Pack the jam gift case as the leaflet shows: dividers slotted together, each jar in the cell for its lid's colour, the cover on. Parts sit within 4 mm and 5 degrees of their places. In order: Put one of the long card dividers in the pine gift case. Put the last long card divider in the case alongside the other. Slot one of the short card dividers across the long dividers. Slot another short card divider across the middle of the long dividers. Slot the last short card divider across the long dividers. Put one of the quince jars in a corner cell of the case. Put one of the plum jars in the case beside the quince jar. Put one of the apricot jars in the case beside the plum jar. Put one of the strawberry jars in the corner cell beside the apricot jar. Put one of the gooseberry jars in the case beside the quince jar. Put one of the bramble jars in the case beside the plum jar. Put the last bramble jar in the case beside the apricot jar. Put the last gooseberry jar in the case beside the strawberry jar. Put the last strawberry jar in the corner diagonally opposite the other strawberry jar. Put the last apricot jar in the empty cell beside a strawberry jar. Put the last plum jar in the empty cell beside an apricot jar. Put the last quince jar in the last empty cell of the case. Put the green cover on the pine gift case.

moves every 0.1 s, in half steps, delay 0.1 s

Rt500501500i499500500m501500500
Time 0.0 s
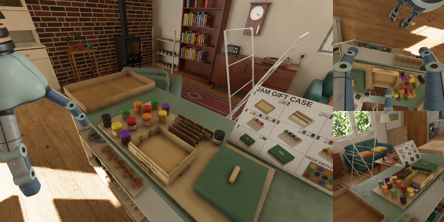C534 R443551299500600500452500588142t500418647i571541647m429541647e366469262

R500502500t500512500i490494500m510494500
hold
R500502500t500510499i491495499m509495499
R500502500t500507499i491495499m509495499
Rt500506500i490495500m510495500
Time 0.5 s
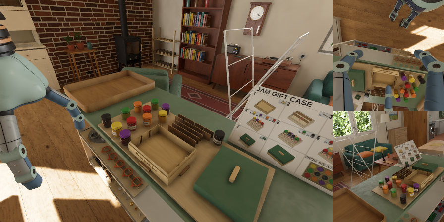C534 R443551299500600500452500588121t500431647i559534647m441534647e366469262

Rt500505500i490494500m510494500
Rt500506500i489494500m511494500
Rt500507500i490494500m510494500 B503500502
Rt500508500i490494500m510494500 B511501507
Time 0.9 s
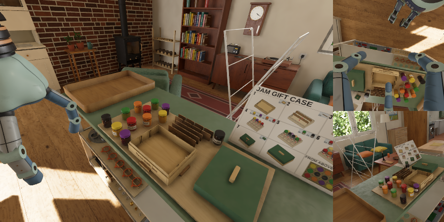C534 R443551299500600500452500588097t500439646i547527647m453527647e366469263

Rt500509500i490494500m510494500 B524501515
Rt500509500i490494500m510494500 B536502524
Rt500509500i490494500m510494500 B546503530
Rt500511500i490494500m510494500 B554504535
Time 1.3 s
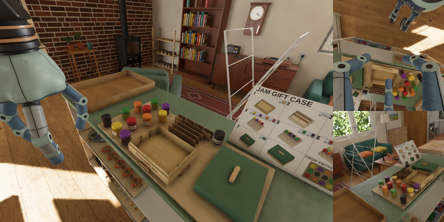C534 R450551309501600500447500585071t500450647i535520647m465520647e378469270

Rt500512500i490494500m510494500 B560505539
Rt500512500i489494500m511494500 B563506542
Rt500512500i489494500m511494500 B563506542
Rt500512500i491495500m506496500 B562505541
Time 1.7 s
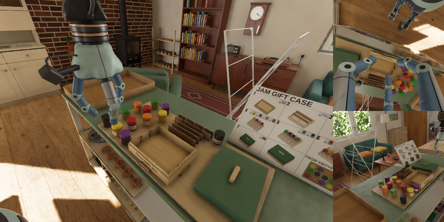C534 R466551334500600500437500578043t500464647i523513647m477513647e399469287

Rt500512500i495497500m505497500 B558504538
Rt500512500i497498500m503498500 B551504533
Rt500505498i492495496m509495496 B541503527
Rt500504500i499499500m502499500 B530502520
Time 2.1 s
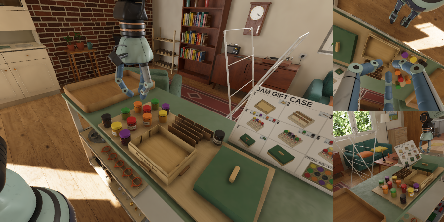C534 R478551359500600500429500571023t500479647i516509647m483510647e415469304

Rt500506498i493496497m507496497 B518501513
Rt500512495i487493493m513493493
Rt500501500i499500500m501499500
Rt500496502i507504503m493504503
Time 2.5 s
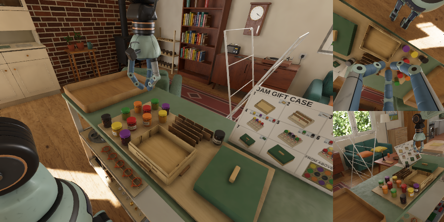C534 R480551366500600500427500568002t500488643i506504642m493504642e418469307

hold
hold
Rt500499501
hold
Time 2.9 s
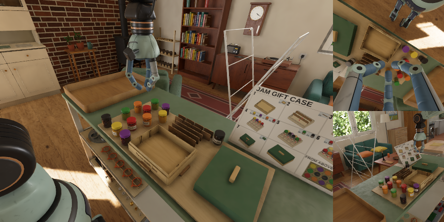C534 R480551366500600500427500568018t500482646i515508646m485509646e418469307

hold
hold
R504504502500502500500
R517522513500514500500
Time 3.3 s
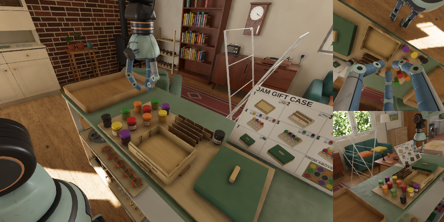C534 R480551366500600500427500568019t500482647i515509646m485509646e418470307

R533540526500528500500
R544550533500536500500
R546552535500538500500
R546554535500538500500
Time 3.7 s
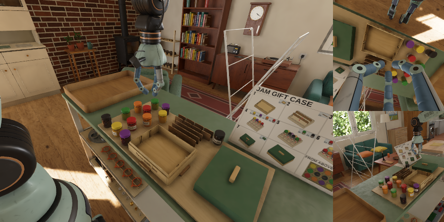C534 R486558370500600500440500580019t500482647i515509646m485509646e425471314

R544554533500538498500
R544554533500538498500
R546554535502538498500
R546554535502538498500
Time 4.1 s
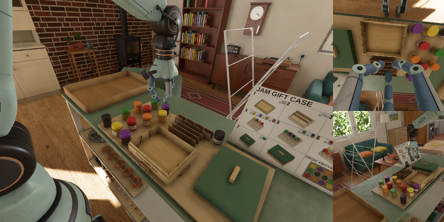C534 R496570378500600500466500594019t500482647i515509646m484509646e437475324

R546554533500538500500
R546554533500538500500
R544554535500538498500
R544554535500538498500
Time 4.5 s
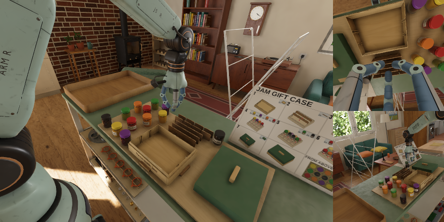C534 R507584386499600499498501600019t500482647i515509646m484509646e451484336

R544554535502538498500
R546554535502538498500
R546554533500536498500
R544554533500536500500
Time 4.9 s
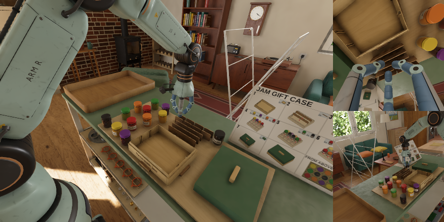C534 R517596394500600500527500596019t500482647i515509646m484509646e461494344

R544554535502538500500
R546554535502538498500
R544552535500538498500
R544552533500536498500
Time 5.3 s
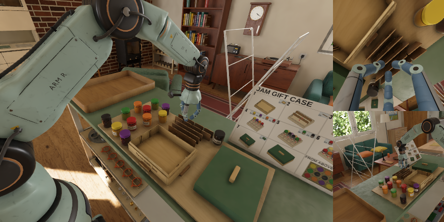C534 R527607402499600500553501585019t500482647i515509646m484509646e470508352

R540548530500532498500
R523528517502520498500
hold
R500498500
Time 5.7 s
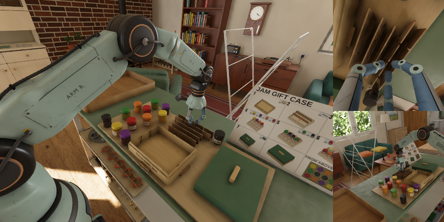C534 R534616407500600500569500573019t500482647i515509646m484509646e475516355

R500500500500500500500
hold
hold
R498516500
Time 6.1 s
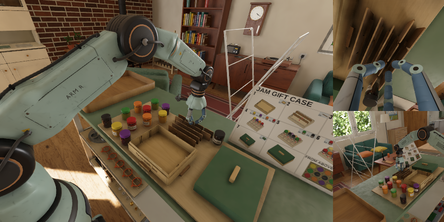C534 R534616407500600500569500573019t500482647i515509646m484509646e475516355

R496532500
R498534500
R500524500
R500514500
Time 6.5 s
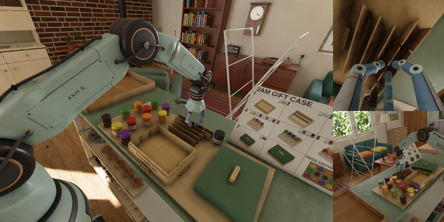C534 R533621407500600500569500573019t500482647i515509646m484509646e475518356

hold
hold
hold
Rt500505500i496498500m504498500
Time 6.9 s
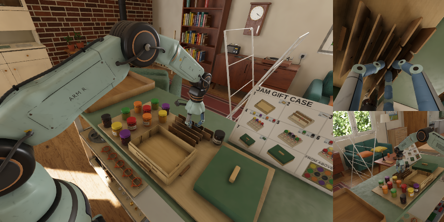C534 R533622407500600500569500573019t500482647i515509646m484509646e476519356

R500502500
Rt500505500i496498500m504498500
Rt500505500i496498500m504498500
Rt500505500i496498500m504498500
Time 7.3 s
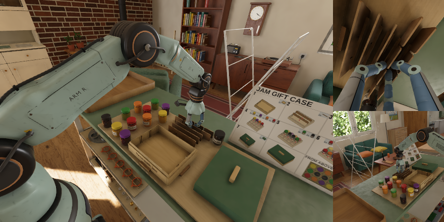C534 R533623407500600500569500573010t500487647i511507646m488507646e476519356

Rt500505500i496497500m504498500
Rt500500499i500499500m504497500
R500496500m505497499
R500478500t500500499m505496499
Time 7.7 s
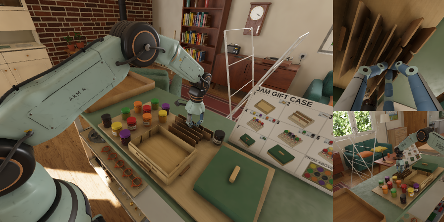C534 R533623407500600500569500573005t500489647i509506647m491506647e476519356

R500454500t500507497i493496496m506496496
R500428500t500517492i482489488m516490488
R498412498t500524486i473484479m524485479
R485414485t500524485i473484478m526483477
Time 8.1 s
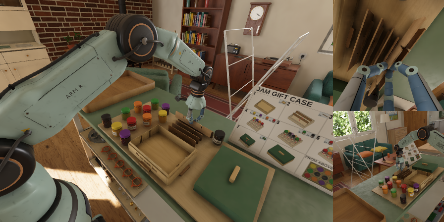C534 R533613407500600500569500573001t500490646i507505646m495504646e474515354

R468432468
R451466447t500523485i474484478
R438498432
R432514428
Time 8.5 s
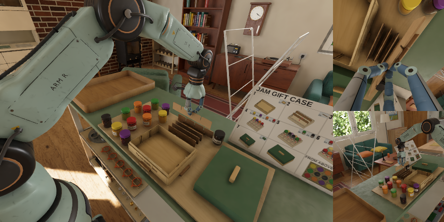C534 R527599400500600500569500573000t500492646i506504645m495504646e467501348

R430518426
R430520426
R430520428
R438516434
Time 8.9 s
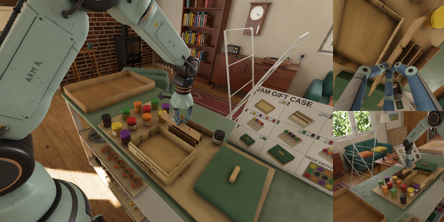C534 R510603382500600501569499573000t500492646i506504645m495504646e455487337

R447514443
R468508468
R489502489
Rm524483478
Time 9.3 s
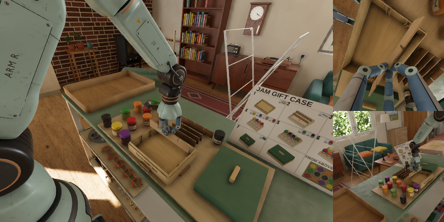C534 R501606372500600500569500573000t500492646i506504645m495504646e451483333

hold
R500502500498500500500
R500510498492500496500
R500518498486500491500
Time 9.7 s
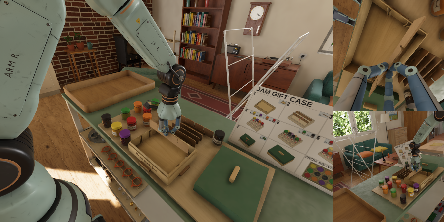C534 R501606372500600499569501573000t500492646i506504645m495504646e451484334

R498520500488500491500
R498516502
R498510502
R498508502502500502500
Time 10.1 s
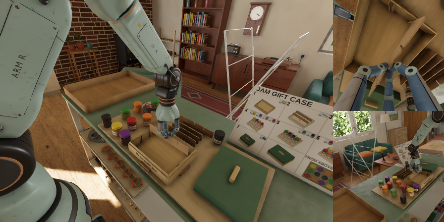C534 R501610372505600492569502573000t500492646i506504645m495504646e452485337

R500512500504500504500
R504516498506500506500
R502512498506500504500
Rm526484477
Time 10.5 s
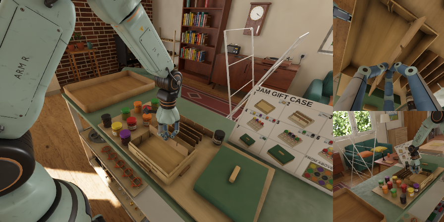C534 R501613372502600495569502573000t500492646i506504645m495504646e454486337

hold
hold
R502504500
R502510500
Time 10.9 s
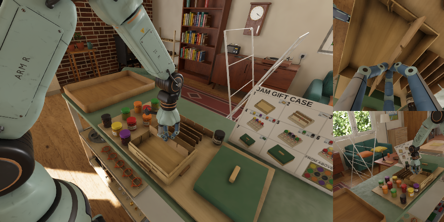C534 R501613372502600496569502573000t500492646i506504645m495504645e454487337

R500524500
R500534500
R500534500
R500528500
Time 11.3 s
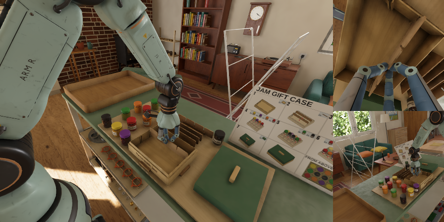C534 R501619372502600496569502573000t500492646i506504645m495504645e458490339

R498514500
hold
hold
hold
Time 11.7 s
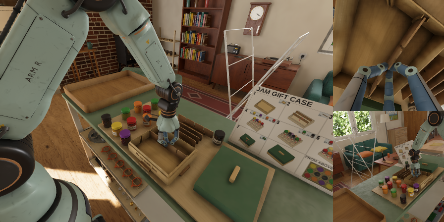C534 R501621372502600496569502573000t500491646i506505645m495505646e458490340

Rt500512493i486491490m514491490
R500500500t500501500i499500500m501500500
Rt500498500i502501500m498501500
Rt500496500i503502500m497502500
Rt500492500i506503500m492503500
R500496500t500491500i506502501m492503501
R502474500t500495500i506502501m493502501
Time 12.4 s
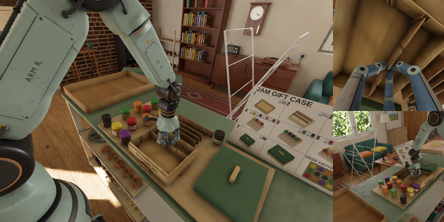C534 R501621372502600496569502573014t500483646i512508646m488508646e458490340

R506454504t500499500
R530458532502500500500
R557476561502500502500
R570496574
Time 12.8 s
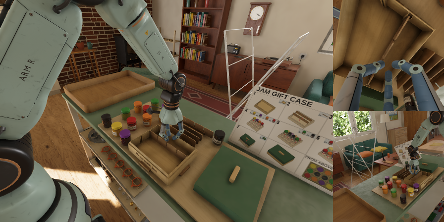C534 R507613378501600497569501573019t500482646i515509646m485509647e458490340

R574504578502500500500
R572508576
R572508576504500500500
R574508578
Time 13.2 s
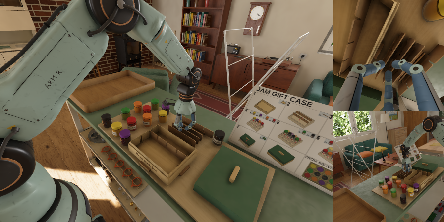C534 R521614393500600498569502573019t500482646i515509646m485509647e465500347

R572508576
R566508572
R555508559504500498500
R532504534
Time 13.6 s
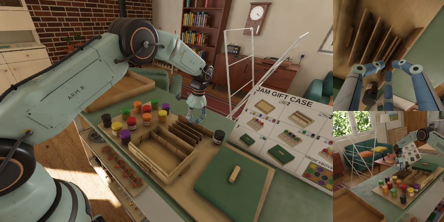C534 R537616411500600499569501573019t500482646i515509646m485509647e477522357

R511502511
hold
hold
R500516500
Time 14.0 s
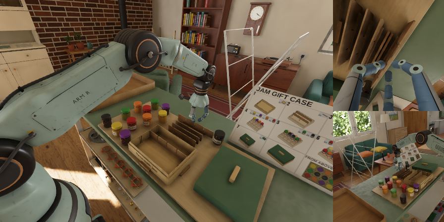C534 R538616412500600500569500573019t500482646i515509646m485509647e477524358

R502530500500498500500
R500532500
R500524500
R500514500
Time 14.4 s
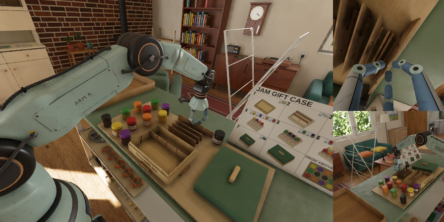C534 R538622412500600500568500573019t500482646i515509646m485509647e478527359

hold
hold
Rt500505500i496497500m505497500
hold
R500502500t500505500i496497500m505497500
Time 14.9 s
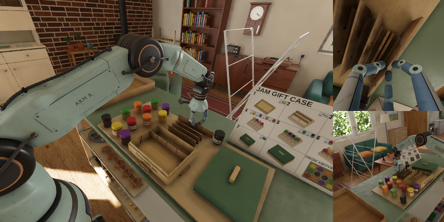C534 R538622412500600500568500573013t500486647i513507647m488507647e478527359

Rt500505500i495497500m505497499
Rt500505500m505497499
Rt500503500i495497500m505497500
Rt500499500i495497500m500499500
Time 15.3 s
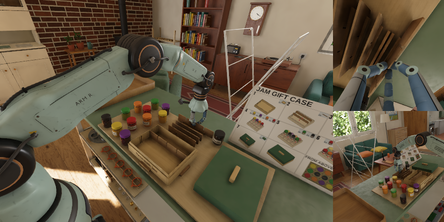C534 R538623412500600500568500573005t500489647i509506647m492505647e478527359

R500496500t500501499i496497499m501498499
R500478500t500512494i489493492m512492492
R500454500t500521488i480488483m523487483
R500428500t500526483i473484475m529483475
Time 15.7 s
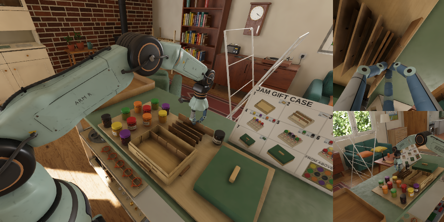C534 R538619412500600500568500573001t500490647i506504647m493504646e478526358

R498412498t500524484i474483477m527483476
R487412487
R470430470t500523485m526483477
R451460449
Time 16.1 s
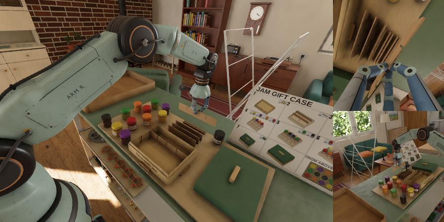C534 R535600409500600500568500573000t500491646i505504646m495504646e473512354

R438490432
R432508426
R430512426
R430512426
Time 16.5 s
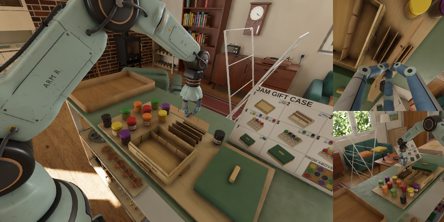C534 R523600396501600500568499573000t500491646i505504646m495504646e465499346

R430512426
R430514426
R430514426
R432512426
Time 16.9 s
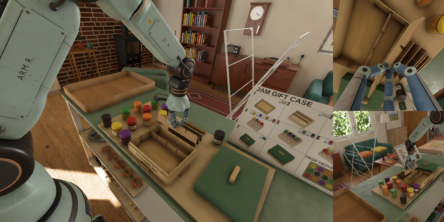C534 R508603379501600500568499573000t500491646i505504646m495504646e455487337

R434512428i476482478m526482477
R438512434
R447510445
R468506468
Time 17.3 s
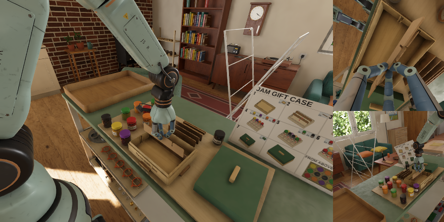C534 R494606364501600500568499573000t500491646i505504646m495504646e447480329

R489502489
hold
hold
R500508498496500498500
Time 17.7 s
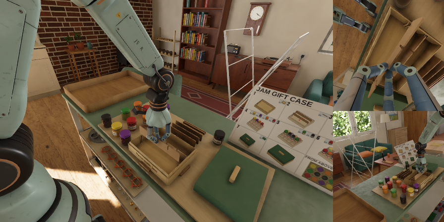C534 R491606362500600500568500573000t500491646i505504646m495504646e444478327

R500516498492500494500
R500516500
R498514502
R498512502i476482478m525482477
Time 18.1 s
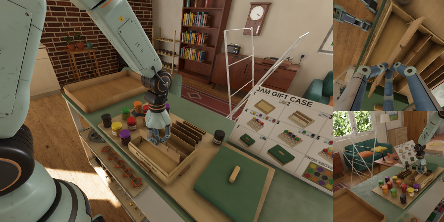C534 R491609361503600497568500573000t500491646i505504646m495504646e446480329

R498510502
R500512500504500504500
R502516496506500506500
R502512496506502504500
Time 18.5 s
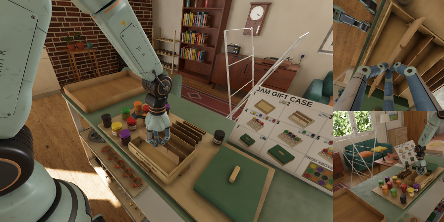C534 R491612361501600499568501573000t500491646i505504646m495504646e448481330

hold
R500500500
hold
Rm524481478
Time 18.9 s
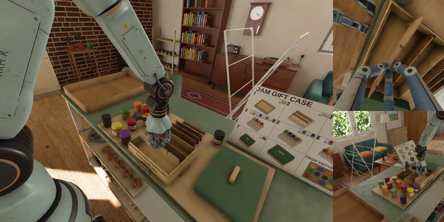C534 R491613361500600500569500573000t500491646i505504646m495504646e449481330

R500504500
R500510500
R500522500i477481479
R500532500
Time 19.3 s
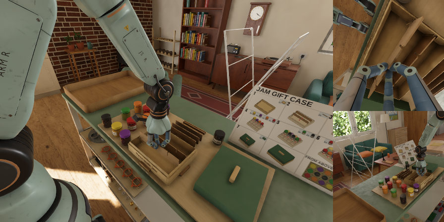C534 R491614361500600500569500573000t500491646i505504646m495504646e449481331

R500534500
R500528498
R500516498
hold
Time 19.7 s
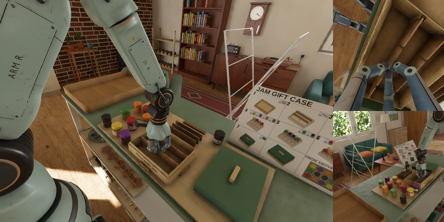C534 R491621361500600500569500573000t500491646i506503646m495504646e454485334

hold
R500500500
Rt500519489i482486485m519486484
Rt500507497i494495496m507494496
R500498500t500499500i501500500m499500500
Rt500497500i503501500m497501500
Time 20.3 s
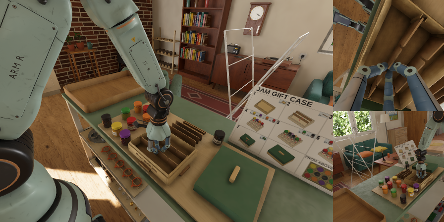C534 R491621361500600500569500573000t500490647i506504646m494504646e454485334

Rt500495499i504502499m496502499
Rt500492500i509504500m491504500
R500496500i510505500m490505500
R500476500t500497500i506503501m494503501
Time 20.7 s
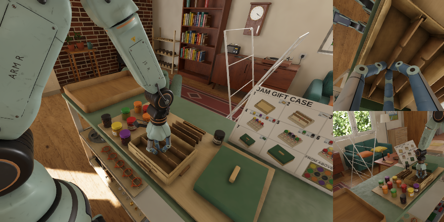C534 R491621361500600500569500573014t500483646i512507646m488507646e453485334

R504458504i502501501
R526460528t500501500
R551476555
R564494572
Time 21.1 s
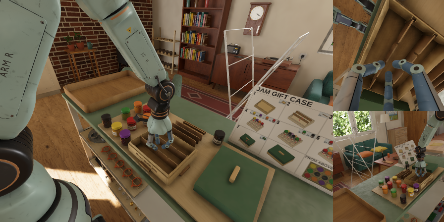C534 R495613365500600500569500573021t500482646i516509647m484510646e452484333

R566506574
R568510574
R566510572
R560510566
